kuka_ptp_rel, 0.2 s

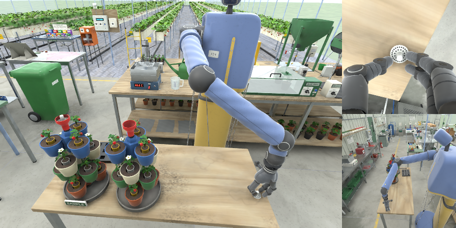R joints 83 -17 -120 70 -62 3 58, 655 333 37, 0 0 -100, -52 86 0, 26, tips 0 -25 177, 15 24 178, -15 25 178. Torso joints 933. Base. Camera 1351 80 895, -79 -28 -54, -33 94 1

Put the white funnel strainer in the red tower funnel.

GRIP(16.4)
SET_thumb({thumb_x 0.0, thumb_y 3.6, thumb_z -1.7})
SET_index({index_x 0.0, index_y -2.9, index_z -0.9})
SET_middle({middle_x 0.0, middle_y -3.4, middle_z -0.9})
